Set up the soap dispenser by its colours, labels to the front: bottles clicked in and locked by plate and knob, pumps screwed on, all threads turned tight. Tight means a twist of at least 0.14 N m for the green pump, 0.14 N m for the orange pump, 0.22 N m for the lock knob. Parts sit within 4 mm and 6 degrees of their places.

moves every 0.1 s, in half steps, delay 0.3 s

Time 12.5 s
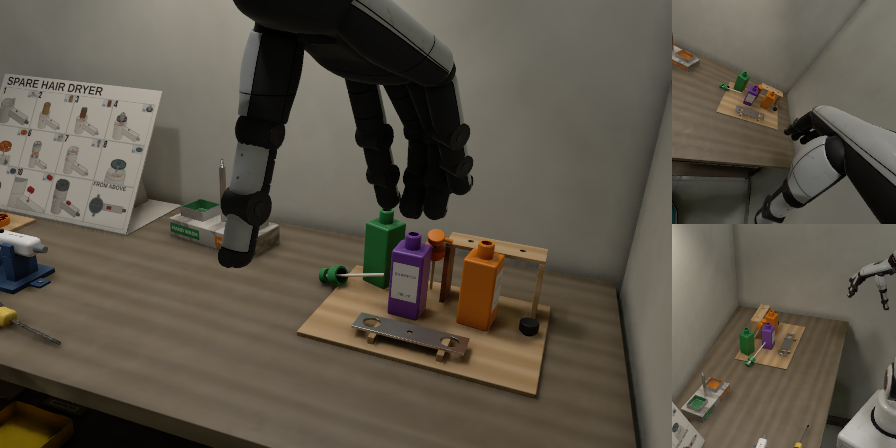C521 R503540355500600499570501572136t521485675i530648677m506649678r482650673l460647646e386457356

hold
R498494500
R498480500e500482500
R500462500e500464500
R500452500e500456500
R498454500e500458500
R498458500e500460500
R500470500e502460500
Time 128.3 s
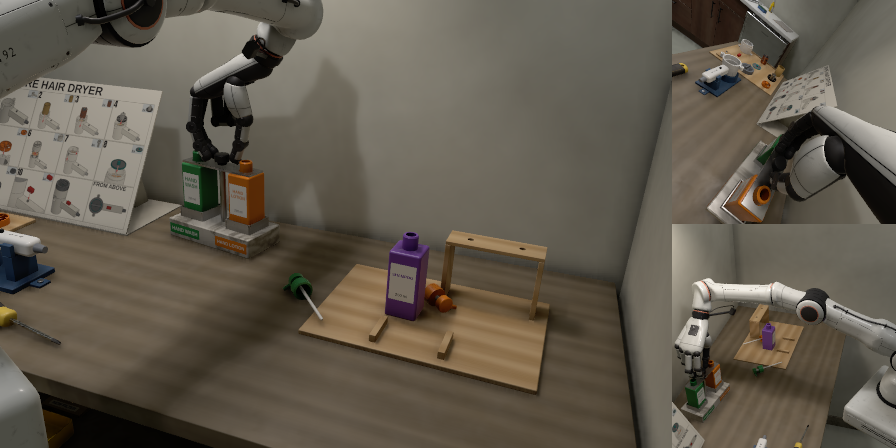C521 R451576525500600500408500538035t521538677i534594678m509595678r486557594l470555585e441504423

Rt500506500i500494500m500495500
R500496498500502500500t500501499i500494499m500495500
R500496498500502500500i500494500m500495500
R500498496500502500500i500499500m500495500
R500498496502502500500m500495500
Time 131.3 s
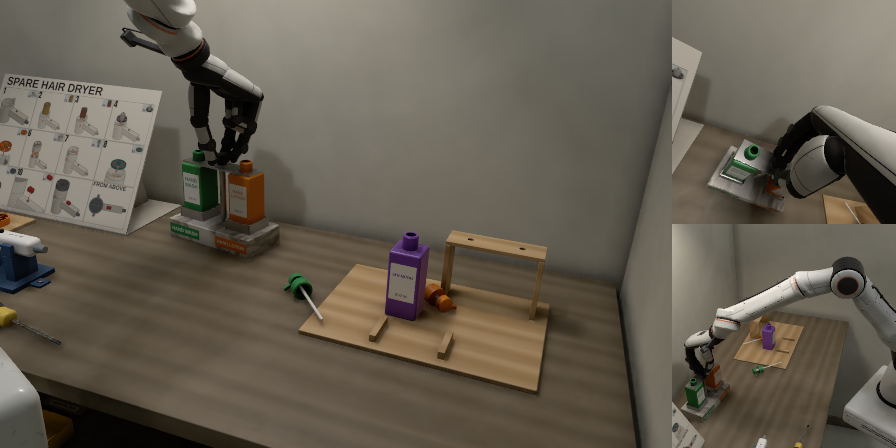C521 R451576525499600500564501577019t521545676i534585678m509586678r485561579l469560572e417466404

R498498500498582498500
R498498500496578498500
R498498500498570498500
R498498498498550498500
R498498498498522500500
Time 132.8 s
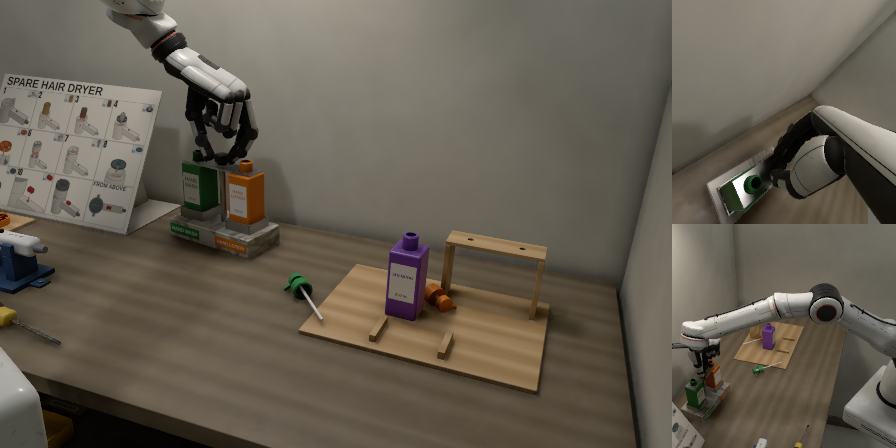C521 R451575525500600499600500508023t521543677i534587678m509587678r485561579l469560572e411483420

R502496496502422502500t500498500m500504500r500498505l501497508
R502496496502432502500r500498509l501498505
R502496496504444502500r500500506l502497505
R502496496504452502500r500501505l501498504
R504496498502458502500r500500503l501499504
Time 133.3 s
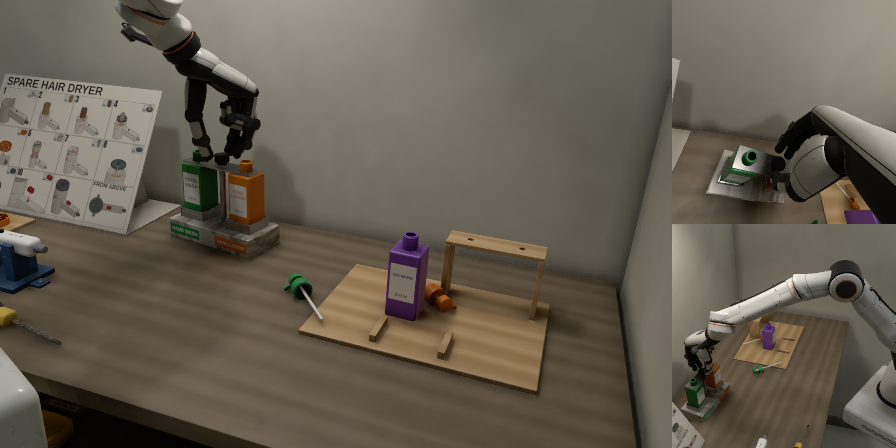C521 R450574525501600498568501573034t521539677i534594678m509594678r486559585l469557578e415467406

R504496498500462502500
R502496498502464502500r500499502l500500502
R502498498502464502500r500499502
R502498498500464502500
R502498498500462502500
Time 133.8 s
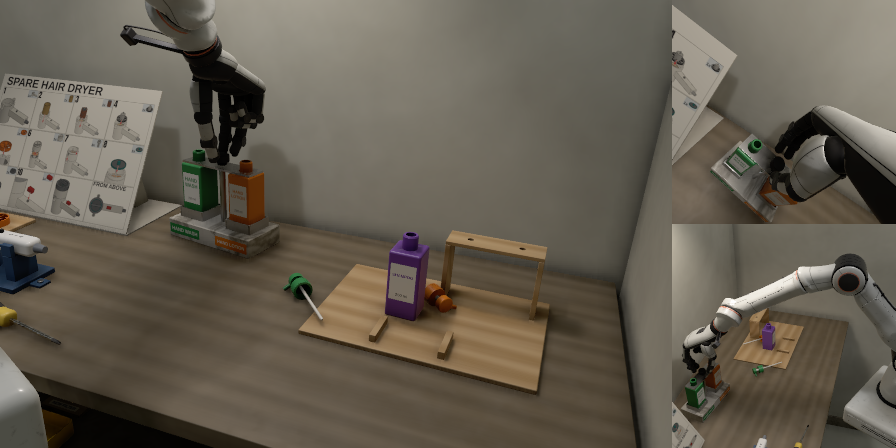C521 R451574525501600499531501595034t521539677i534594678m509594678r486558592l470555584e420464402

R500496498500460504500
R500496498502456504500
R500498498502452502500
R500498500500444502500
R502496500500436504500
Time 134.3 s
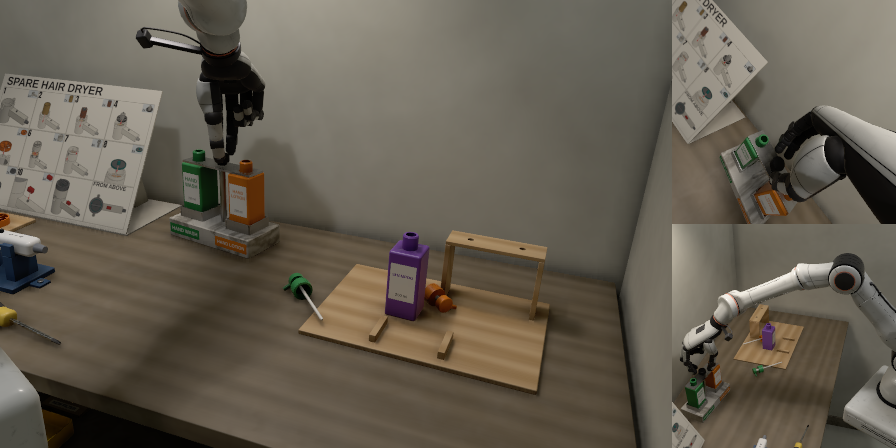C521 R451574524501600499495501600034t521539677i534594678m509594678r486557594l469555585e425466402

R502500498500430504500
R500502498500430504500
R500506498498430502500
R502506498498438502500
R500506496498448502500
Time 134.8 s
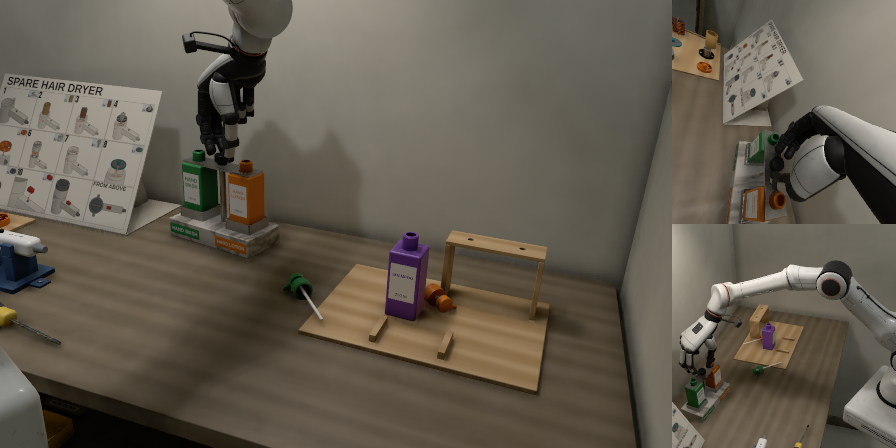C521 R451574525502600500441501581034t521539677i534594678m509594678r486557594l469555585e433476409

R498504496498456502500
R498502496498468502500
hold
hold
hold
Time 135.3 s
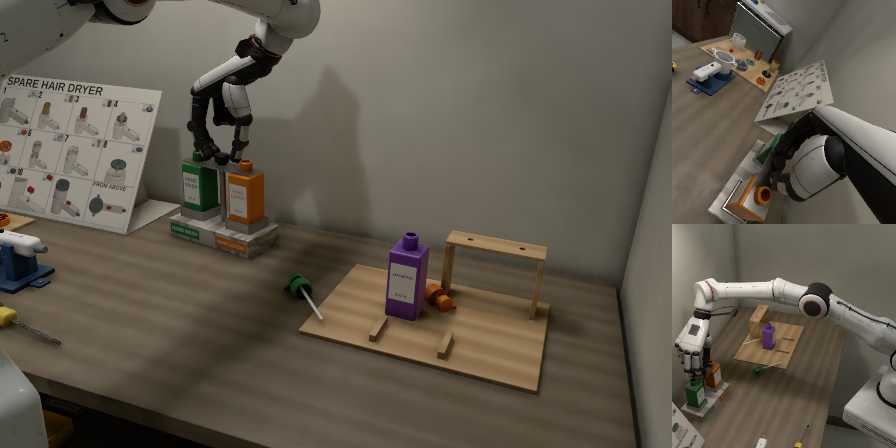C521 R451576525501600501409501541034t521539677i534594678m509594678r486557594l469555585e440498421

hold
Rt500504500i500496500m500497500
R500498496500502500500t500506500i500493500m500495500
Rm500494500
R500496496500502502500t500505500i500493500m500494500
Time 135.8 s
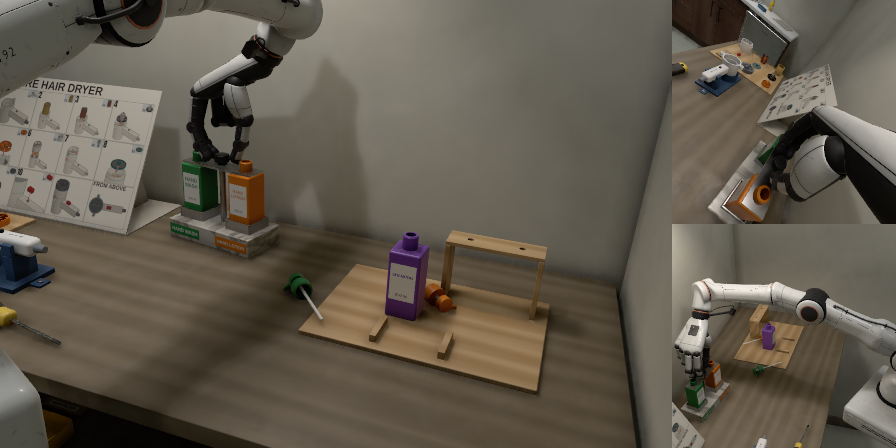C521 R451576525500600500408501538034t521539677i534594678m509594678r486557594l469555585e441504423

Rt500505500i500493500m500494500
R500498496500502500500t500500499i499498499m500494499
Rt501504498i499497498m500498498r500500499
R500498498502506500500t501509497i499495498m500498498r500500497l501501497
R502498498502522500500t501513497i499494498m500497498r500500496l502501496
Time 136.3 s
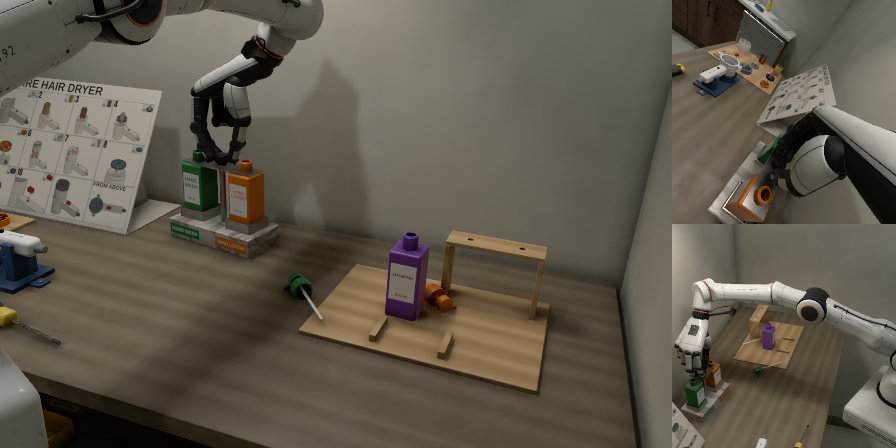C521 R451576525500600499408500540021t521544677i535586679m509586679r486557594l469555585e441504423

R500496496500538500500t501509498i499496499m500498499r500500496
R500496496500548500500i499495498r500500496l501501496
R500496498502558500500t502509498m499496499r500500496
R500496498502568498500t502510498i499494499r500501496l500501497
R500496496502572498500i498494499r500501496l500501497
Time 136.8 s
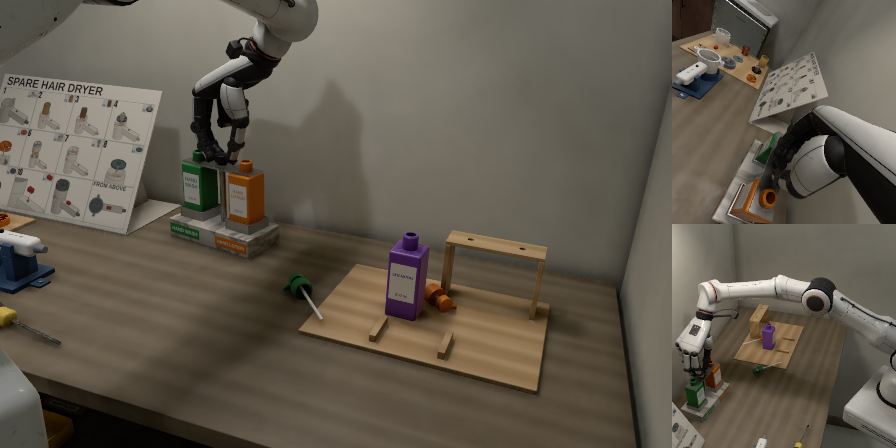C521 R451576525500600499419500558020t520545676i534586678m509586678r486557589l470556581e439494419

R500496496502570498500r500501496l500501497
R500496496502566498500t503511497r500501496l500501497
R498498498502556498500l500501497
R500498498502548498500r499501497
R500498498500544496500
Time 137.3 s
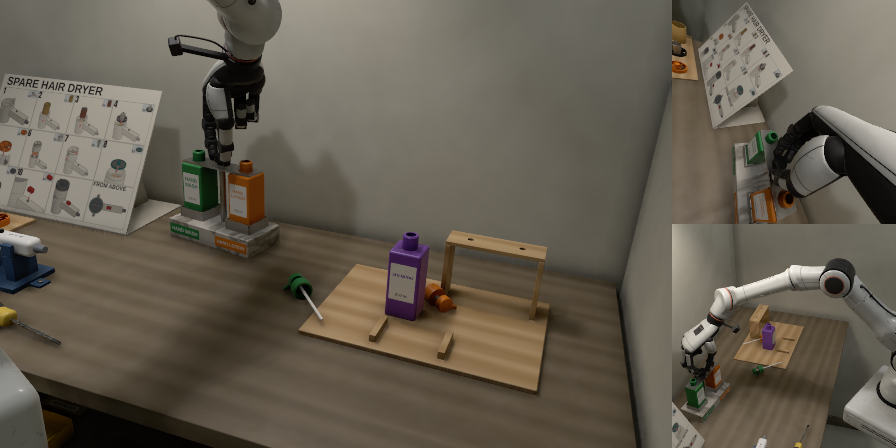C521 R451576525499600499470501595019t520545677i534586679m508586678r486558583l470558575e431473407

R500498498500540496500r499502499l500501499
R498498498500536498500
R500498498500534498500
R500498498500534498500
R500498498500534498500
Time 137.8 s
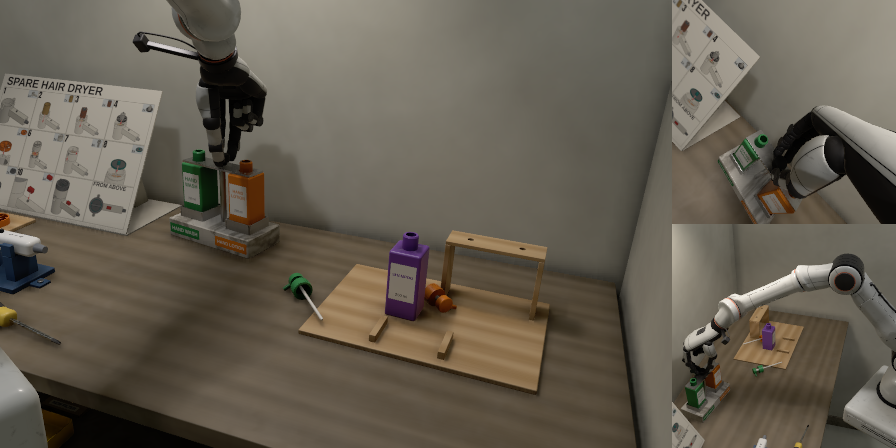C521 R451576525499600499513501599019t521545676i534586679m508586678r485560580l469559572e424466403

R500498498500536498500
R500498498498540498500
R498498498498544498500
R500498498498548496500
R500498498498562496500
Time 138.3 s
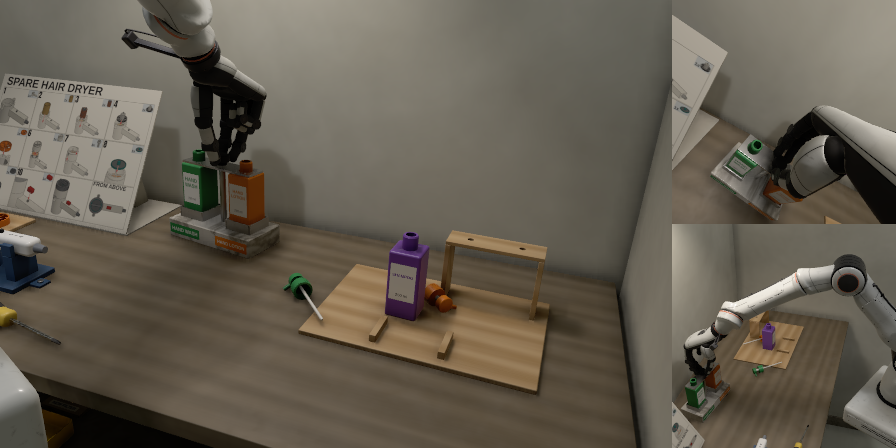C521 R451576525499600500545501589019t521545676i534586679m508586678r485560580l469560572e420465402

R500498498498578498500
R500498498498584498500
R500498500498582496500
R498498500498580496500
R500498498498574498500
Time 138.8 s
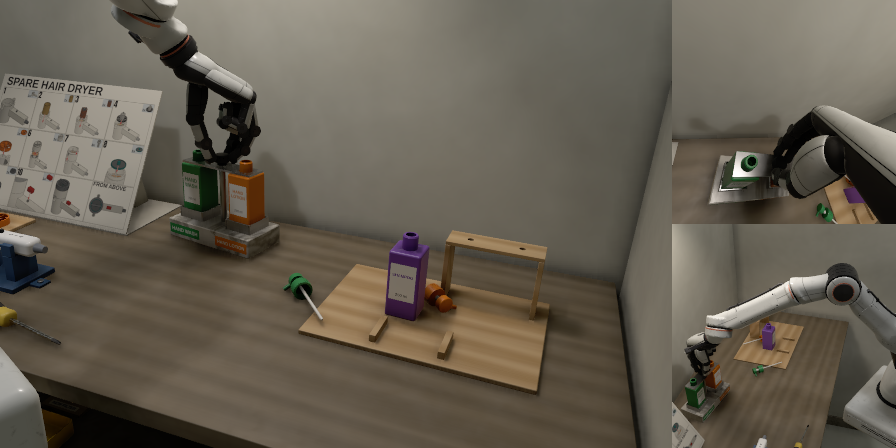C521 R451576525498600500588501548019t520546676i534586679m508586678r485560580l469560572e414469408

R500500498498562500500
R500500498496536500500
hold
hold
hold
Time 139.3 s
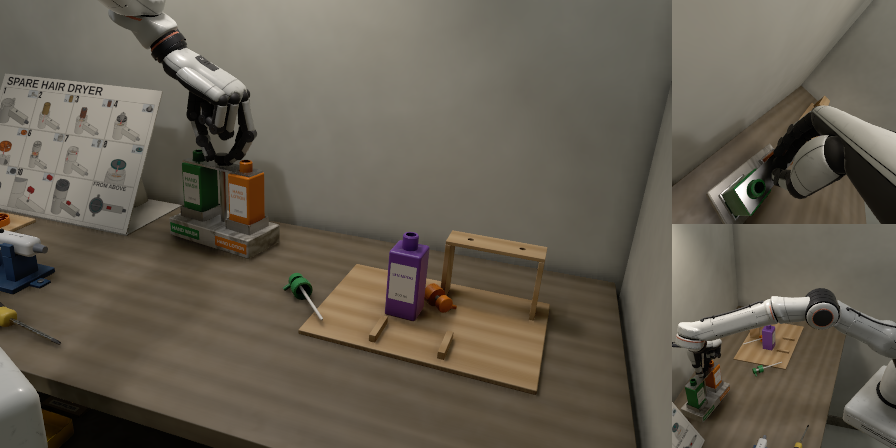C521 R451576525500600501599500484019t520546676i534586679m508586678r485560580l469560572e411487423

R500498496500504500500t502507499i499495499m500497499
R500498496500502500500t501502500i500499500m500499500
R500494496500476500500t500499500i500501500m500501500
R500492496500446500500t500499500i500501500m500502500
R500488496502430500500t500498500i500502500m500502500
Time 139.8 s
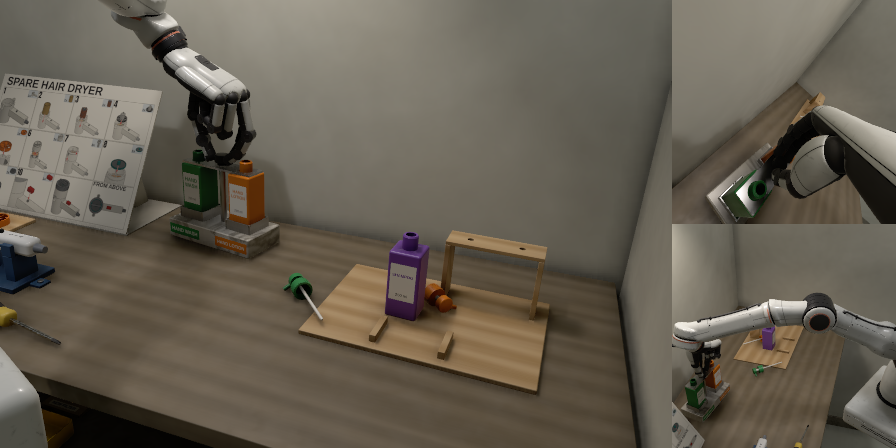C521 R451576525500600499598500481019t520545677i534586679m508586678r485560580l469560572e411491425

R500486496502424500500t500498500i500502500m500503500
R502486496502422500500t500494500i500508500m500506500r500499502l500499502
R502492496502420502500t501496500i500507500l501497504
R502496496502420502500i500504499r500498508l501497508
R502496496504430502500r500499506l501499504
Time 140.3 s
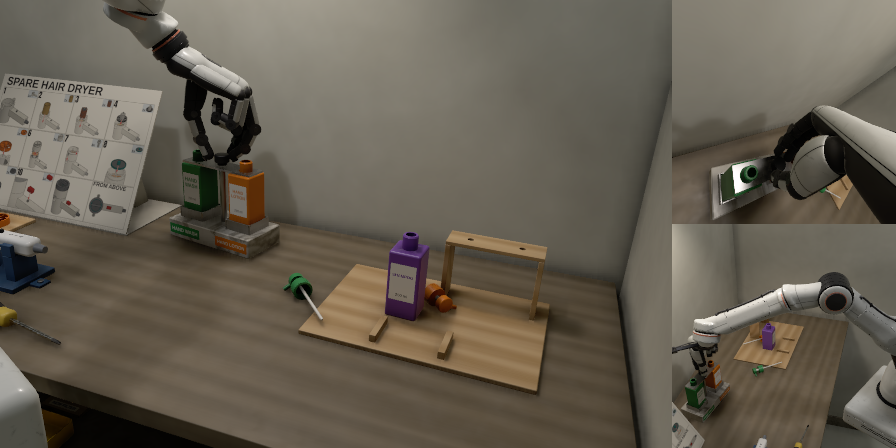C521 R451574525501600498593500537026t520542677i534589679m508590678r485560580l469560572e412475414

R502494496504444502500r500499504l501500502
R502494496502454502500r500500503l501500502
R502496498502458502500
R504496498502462502500r500500503l500500502
R504496498502464502500r500500503l500500502
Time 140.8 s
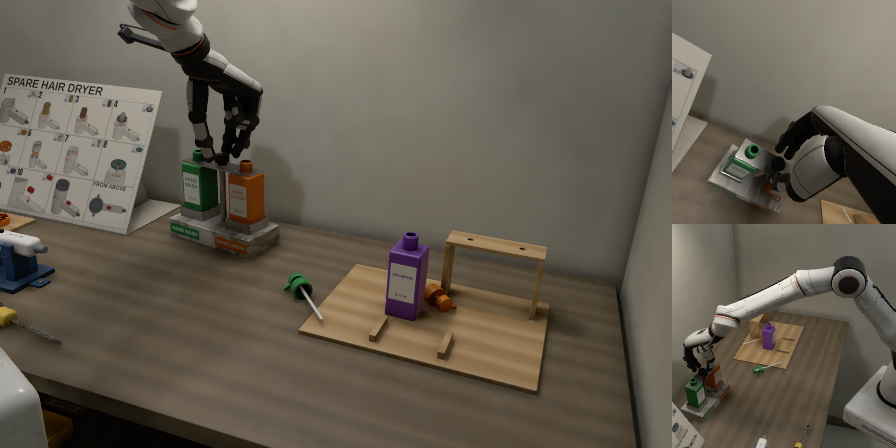C521 R450574525501600499552501586034t521539677i534594678m508594678r486558588l469557579e417465403

R502496498502464502500r500500503l500500502
R502498498502464502500l501500502
R502498498500464502500r500499502
R502496498500460502500l501499501
R502496498502456502500
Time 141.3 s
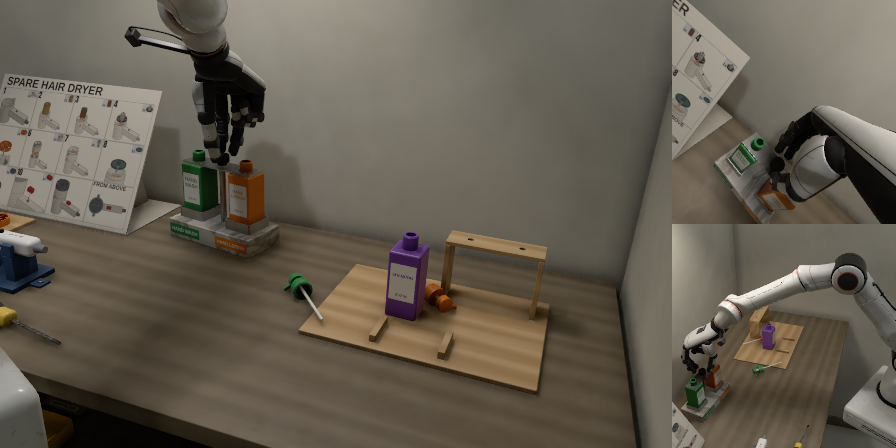C521 R451574525501600499518501598034t521538677i534594678m508594678r486558592l469556583e422465401

R502498498502452502500l500499501
R500496498500444504500
R502496498500436504500
R502500500500432502500l501500500
R502502500500430502500
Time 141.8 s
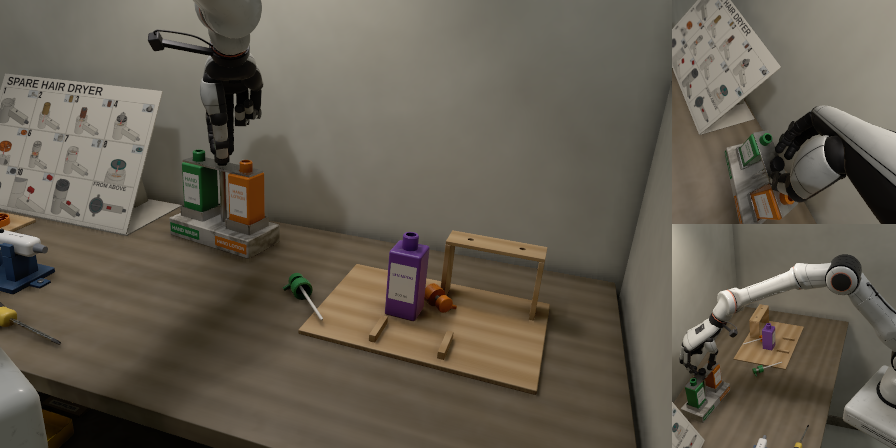C521 R451574525502600500476501597034t521538677i534594678m508594678r486557594l469555584e428468404

R500506498498430504500
R502506496498436504500
R502506496498450502500
R500504498500456502500
R498502496498468502500
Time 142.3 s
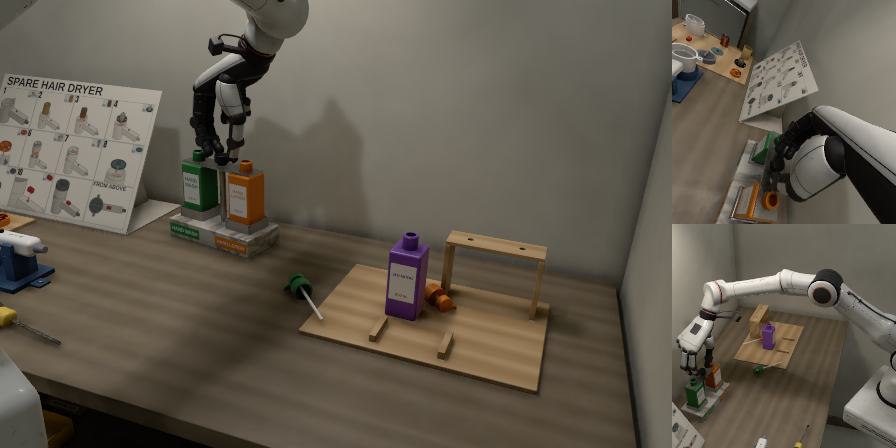C521 R451575525501600500422501563034t521538677i534594678m508594678r486557594l470555585e437485415

R498502496498486502500
hold
R499498494498500500500
hold
hold
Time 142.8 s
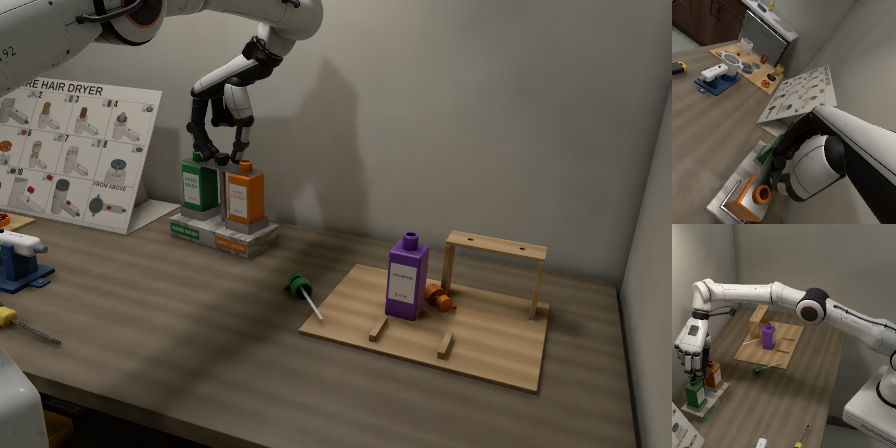C521 R451576525500600500408500538034t521538677i534594678m508594678r486557594l470555585e441504423

Rt500506500i500495500m501494500
R500496496500502500500
Rt500505500i500495500m500494500
R500496496502502500500t500505500i500495500m500494500
Rt500505500i500495500m500494500
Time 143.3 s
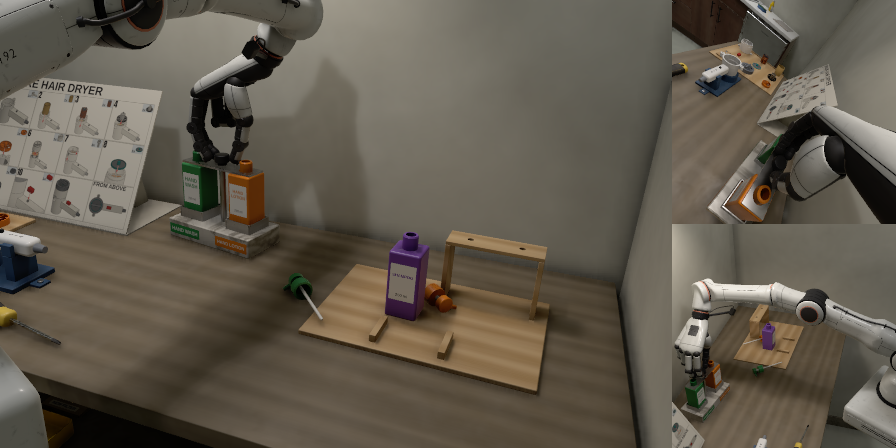C521 R451576525500600499408500539028t521542677i534592678m509591678r486557594l470555585e441505423

R500498496500502500500t500500499i500495500m500499499
R500500498500504500500t501504498i499499499m500497498r500500499
R500498498500506500500t501509498i499498499m500495498r500500497l500501498
R500496496500520500500t501511498i499497499m500495498r500500496l501500496
R500496496500536500500t501509498i499497499r500500496l501501496
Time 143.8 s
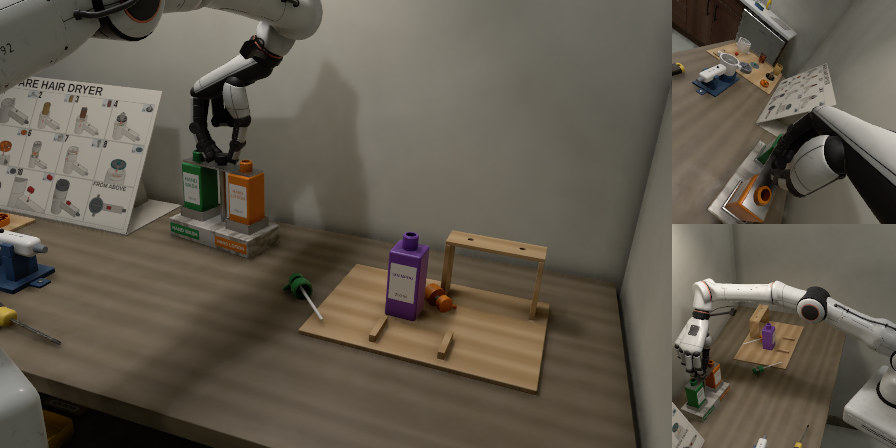C521 R451576525500600500409500541021t521544677i534586679m509586679r486557594l470555585e441503423

R500496496502548500500r500500496l501501496
R500498496502560500500t502509498r500500496l501501496
R500496496502570500500t502510497i499496499m499495498r500501496
R500496496502572500500t502511497m499494498r500501496l500501497
R498496496502570498500r500501496l500501497
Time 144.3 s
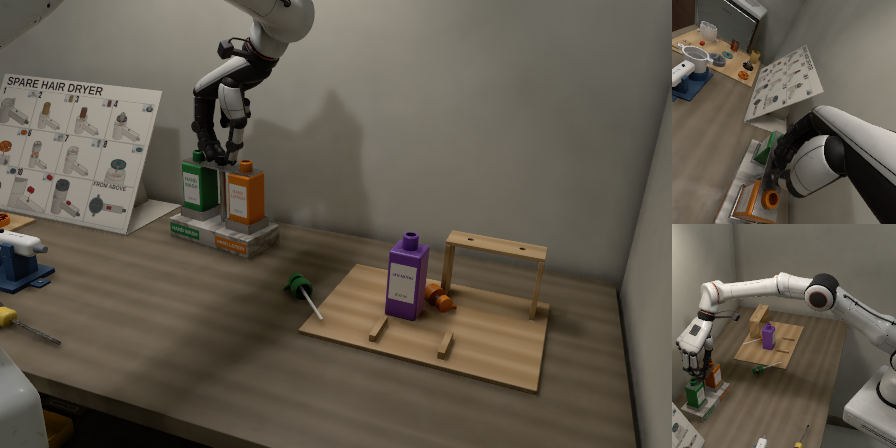C521 R451576525500600499425501566020t521545677i534587678m509586678r486557588l470557579e438489417

R498496498502566498500r500501496l500501497
R498496498502556498500l500501497
R500498498502548498500r499502498
R498498498500544498500
R498498498500540498500
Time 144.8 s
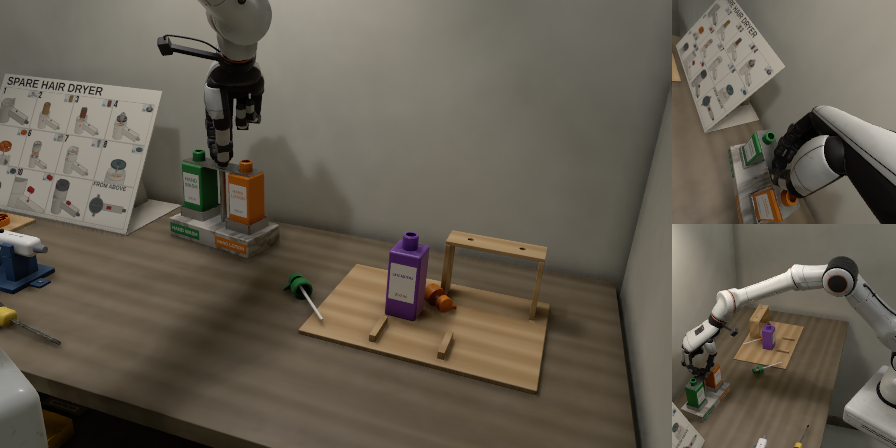C521 R451576525499600499481501598019t521545676i533587678m509585678r486558582l470558574e430471406

R498498498500536496500t501511498r500502498
R498498498500536496500
R498498498500534498500
R500498498500534498500
R500498498500536498500
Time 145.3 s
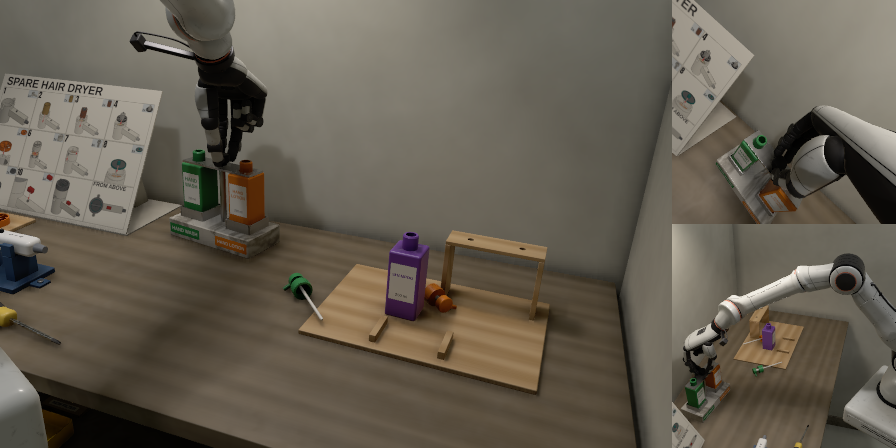C521 R451576525499600499520501598019t521545677i533586678m509585678r486561580l469559572e423466402

R500498498500538498500
R498498498498542498500
R498498498498548498500
R500498498500562498500
R500500498500578498500
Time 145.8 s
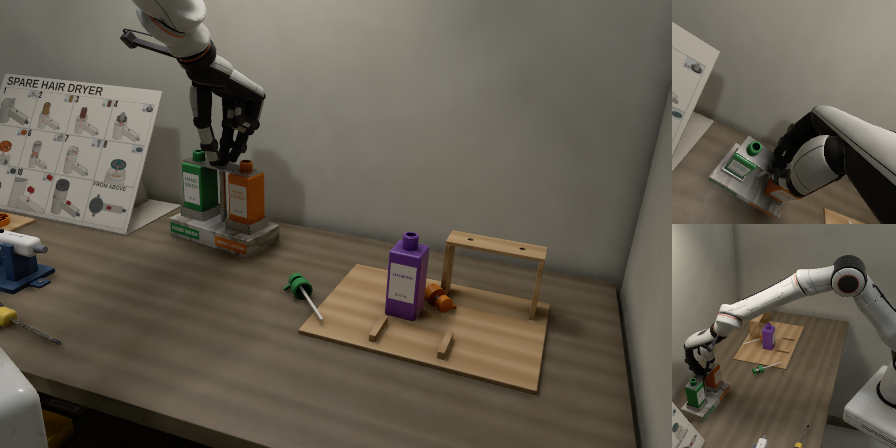C521 R451576525499600500552501585019t520546677i533587678m509586678r486561579l469559572e419465403

R500500500498586498500
R498498500498584498500
R498498500498580496500
R500500500496574498500
R500500500498562500500
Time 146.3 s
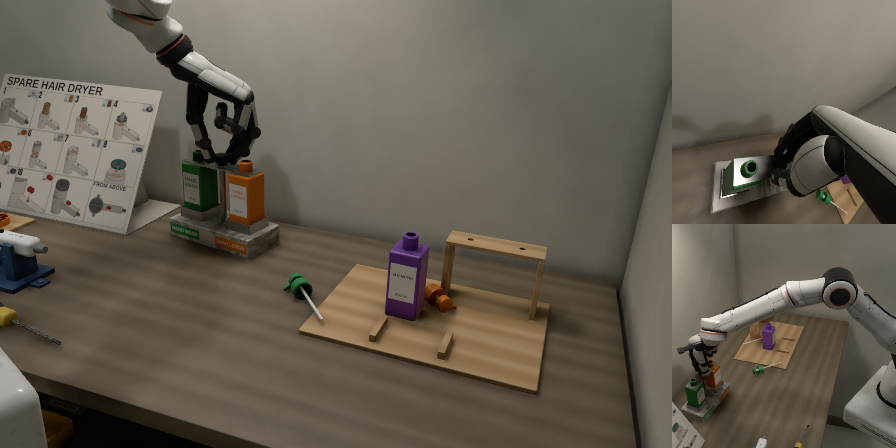C521 R451576525499600500594501534019t520546677i533587678m509586678r486561579l469559572e413472411

R500500498498536500500
hold
hold
hold
R500498498500504500500t502507498i500497499m500496498
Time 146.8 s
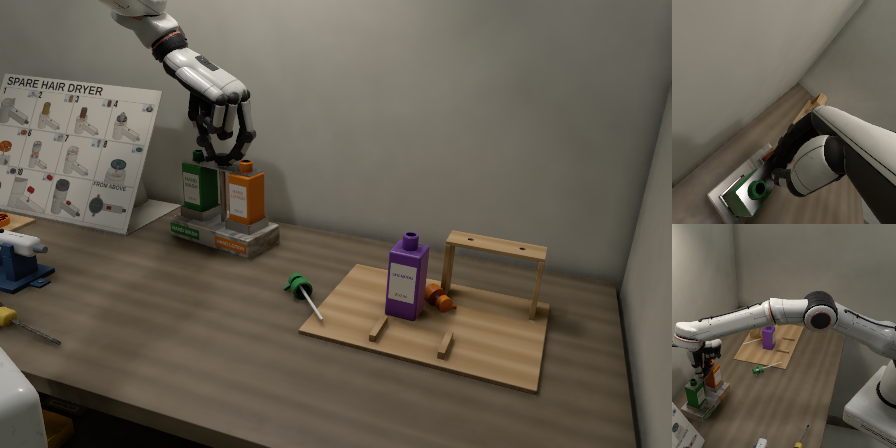C521 R451576525500600500598500482019t520546677i533586678m509586679r486561579l469559572e411490424

R500498498500502500500t501502500i500499500m500499500
R500494498500476500500t500499500i500501500m500501500
R500490496500446500500t500499500i500502500m500501500
R500488496502430500500t500498500i500502500m500502500
R500486496502424500500t500498500i500503500m500502500
